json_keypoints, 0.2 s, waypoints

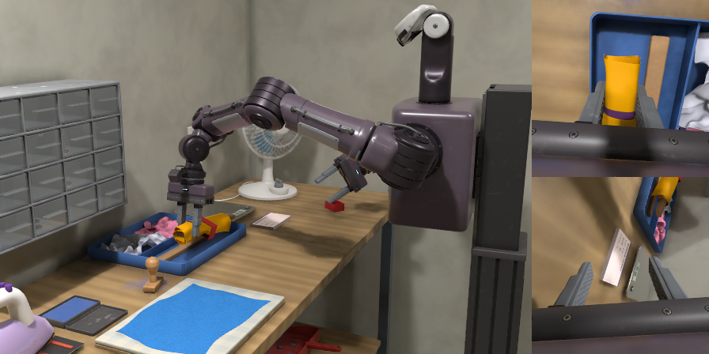R 391 -252 926, 65 57 -50, 38 33 87, 66. L 614 170 904, 1 18 -98, 100 -6 0, 31. Base. Camera -147 1440 1405, 38 -89 -24, -92 -39 -1
{"right": {"points": [313.3, -320.2, 986.3, 375.3, -265.8, 889.3, 407.5, -237.6, 963.4]}, "left": {"points": [612.5, 148.6, 1022.4, 639.9, 168.3, 904.4, 588.6, 171.5, 904.2]}, "base": [0.0, 0.0, 0.000]}

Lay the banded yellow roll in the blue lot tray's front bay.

{"right": {"points": [313.4, -320.3, 986.1, 375.4, -265.8, 889.1, 407.6, -237.6, 963.2]}, "left": {"points": [613.5, 148.6, 1016.7, 638.4, 168.4, 898.7, 592.3, 171.2, 898.5]}, "base": [0.0, -0.1, 0.000]}
